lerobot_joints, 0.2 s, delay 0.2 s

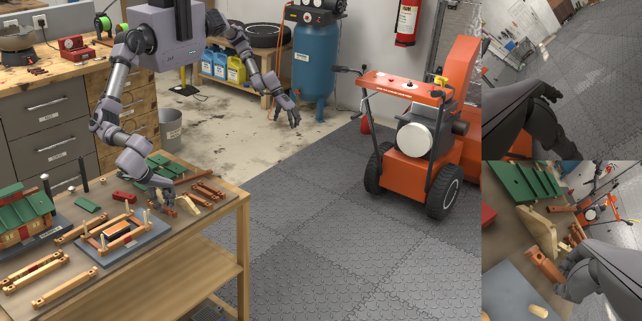R joints 17 41 81 73 -89 -106, 495 -470 785, 35 -9 -93, -9 99 -13, 12, tips 15 33 124, 22 61 126, 5 61 125, -11 40 62, -27 38 57. L joints -48 57 117 8 -30 50, 303 444 739, 0 0 -100, -100 0 0, 96, tips 15 12 123, 26 -105 124, 5 -106 125, -16 -106 122, -40 -102 103. Torso joints 404. Base. Camera 1642 -1295 1755, -60 63 -49, 73 68 -1
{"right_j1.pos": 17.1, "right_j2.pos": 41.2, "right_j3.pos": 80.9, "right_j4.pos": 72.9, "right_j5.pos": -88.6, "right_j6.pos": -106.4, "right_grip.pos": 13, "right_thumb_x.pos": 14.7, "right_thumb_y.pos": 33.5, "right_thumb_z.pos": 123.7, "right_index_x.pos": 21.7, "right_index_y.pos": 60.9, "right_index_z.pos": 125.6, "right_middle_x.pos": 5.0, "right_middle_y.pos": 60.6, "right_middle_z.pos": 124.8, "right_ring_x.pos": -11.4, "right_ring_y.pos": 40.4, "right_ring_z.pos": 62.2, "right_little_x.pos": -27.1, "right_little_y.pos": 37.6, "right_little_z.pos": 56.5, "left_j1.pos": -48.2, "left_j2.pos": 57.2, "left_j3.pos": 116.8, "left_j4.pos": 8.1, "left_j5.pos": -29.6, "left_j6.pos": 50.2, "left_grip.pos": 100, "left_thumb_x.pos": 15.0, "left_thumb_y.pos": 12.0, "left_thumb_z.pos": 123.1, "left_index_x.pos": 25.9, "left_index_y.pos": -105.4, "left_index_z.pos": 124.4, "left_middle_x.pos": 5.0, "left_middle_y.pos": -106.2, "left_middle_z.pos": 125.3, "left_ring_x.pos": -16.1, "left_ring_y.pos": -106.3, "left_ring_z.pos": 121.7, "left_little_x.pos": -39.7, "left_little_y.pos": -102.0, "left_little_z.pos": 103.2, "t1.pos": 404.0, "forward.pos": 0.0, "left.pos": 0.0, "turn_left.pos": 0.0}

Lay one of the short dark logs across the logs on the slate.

{"right_j1.pos": 22.4, "right_j2.pos": 49.0, "right_j3.pos": 77.2, "right_j4.pos": 82.0, "right_j5.pos": -92.2, "right_j6.pos": -104.5, "right_grip.pos": 0, "right_thumb_x.pos": 17.9, "right_thumb_y.pos": 58.4, "right_thumb_z.pos": 113.2, "right_index_x.pos": 20.7, "right_index_y.pos": 44.9, "right_index_z.pos": 119.6, "right_middle_x.pos": 5.0, "right_middle_y.pos": 48.5, "right_middle_z.pos": 118.9, "right_ring_x.pos": -11.4, "right_ring_y.pos": 40.4, "right_ring_z.pos": 59.2, "right_little_x.pos": -27.1, "right_little_y.pos": 37.6, "right_little_z.pos": 53.6, "left_j1.pos": -48.2, "left_j2.pos": 57.3, "left_j3.pos": 116.8, "left_j4.pos": 8.0, "left_j5.pos": -29.6, "left_j6.pos": 50.2, "left_grip.pos": 100, "left_thumb_x.pos": 15.0, "left_thumb_y.pos": 12.0, "left_thumb_z.pos": 123.1, "left_index_x.pos": 25.9, "left_index_y.pos": -105.4, "left_index_z.pos": 124.4, "left_middle_x.pos": 5.0, "left_middle_y.pos": -106.2, "left_middle_z.pos": 125.3, "left_ring_x.pos": -16.1, "left_ring_y.pos": -106.3, "left_ring_z.pos": 121.7, "left_little_x.pos": -39.7, "left_little_y.pos": -102.0, "left_little_z.pos": 103.2, "t1.pos": 404.1, "forward.pos": 0.0, "left.pos": 0.0, "turn_left.pos": 0.0}
